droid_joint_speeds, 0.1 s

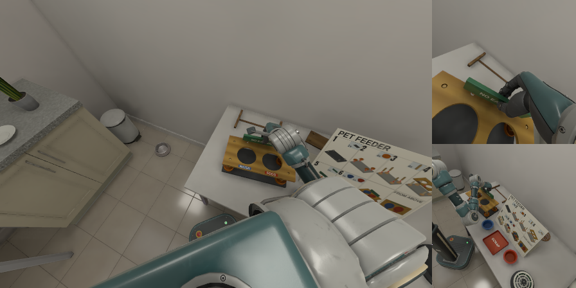R joints -25 34 16 133 10 -79 49, 370 -360 157, 7 0 -100, 79 -61 6, 6, tips 15 34 125, 24 54 126, 7 55 125, -10 42 56, -22 42 51. Torso joints 840. Base. Camera 114 -28 725, 47 -17 -86, -35 -94 0

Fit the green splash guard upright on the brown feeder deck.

[-0.03, -0.04, -0.03, -0.05, -0.05, 0.08, 0.00, 1.00, 0.000, 0.000, 0.000, 0.000, 0.000, 0.000, 0.000, 0.000, 0.000, 0.002, 0.008, -0.009, 0.000, 0.000, 0.000, 0.000, 0.000, 0.000, 0.00]
